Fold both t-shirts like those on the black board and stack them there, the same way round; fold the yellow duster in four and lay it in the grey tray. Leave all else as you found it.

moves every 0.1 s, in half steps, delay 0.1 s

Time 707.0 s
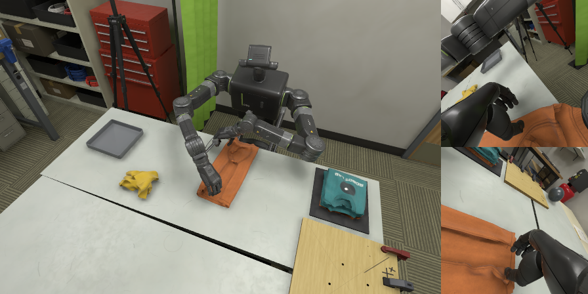C547 R500738416494600503570506429034t515522625i521571626m504572626r487572622l473573609e462697504 L515737483494600503595507470034t515478624i521429625m504429625r487428622l472426609e613704447

R456478532498500496500 L563470475500478496500
R454478532498500496500 L563470475498478496500
R454478532498500496500 L563470475498480496500e563472513
R454478532 L563470475498480496500e565474515
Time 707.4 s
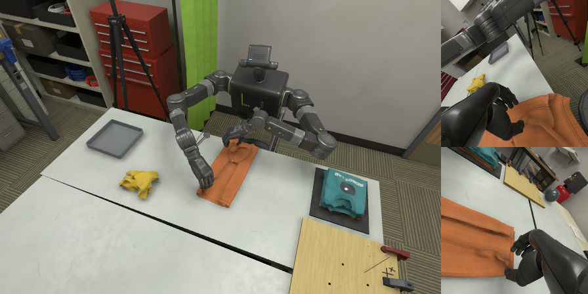C547 R491734422496600501570504429034t515522625i521571626m504572626r487572622l473573609e454697510 L527731478496600501599504484034t515478624i521429625m504429625r487428622l472426609e625700448

R454478532500500496500 L563470475500480496500
R456476532500500496500e473494529 L563470475500480494500
R456478530498500496500e475494529 L559472477500482494500
R471484521 L539480486498488496500
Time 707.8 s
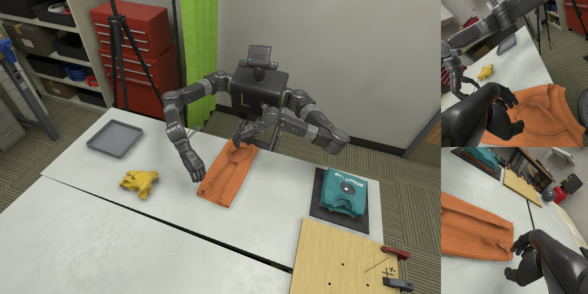C547 R482730428499600501571501429034t515522625i521571626m504572626r487572622l473573609e447696517 L540726473498600501600502498034t515478624i521429625m504429625r487428622l472426609e638696451

hold
hold
hold
L500498502500500500500
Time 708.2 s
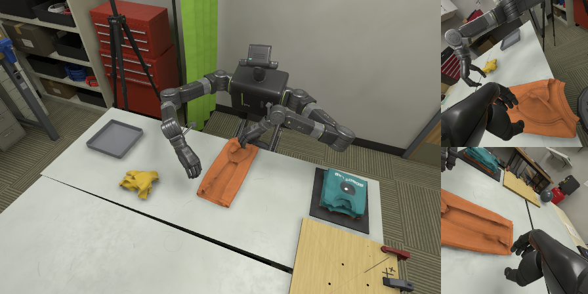C547 R479728430500600500571500429034t515522625i521571626m504572626r487572622l473573609e445696520 L545724471500600500600500503034t515478624i521429625m504429625r487428622l472426609e643694453

R500504498498494496500t500499500i500501500m500501500r500501500l500501500
R498520490494486492500
R499534482493480488500
R499538478493476486500
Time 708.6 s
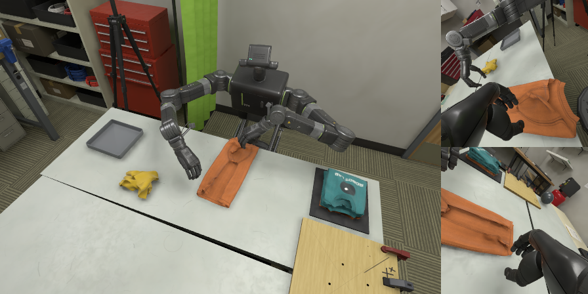C547 R479730429502600498573497432036t515521625i521572626m504572626r487573622l473574609e446697519 L545723471500600500600500503034t515478624i521429625m504429625r487428622l472426609e643694453

R499536478493476484500
R497536478491476486500
R499532484493482488500
R502524492496490494500
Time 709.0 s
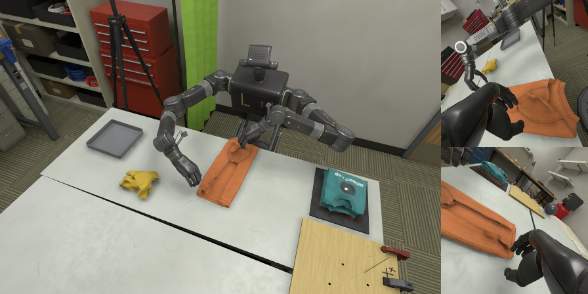C547 R478738424513599494582486445036t515521625i521572626m504573626r487573622l473574609e450704514 L545724471500600500600500503034t515478624i521429625m504429625r487428622l472426609e643694453

R504516498
R502514500
R502514500
R502516502
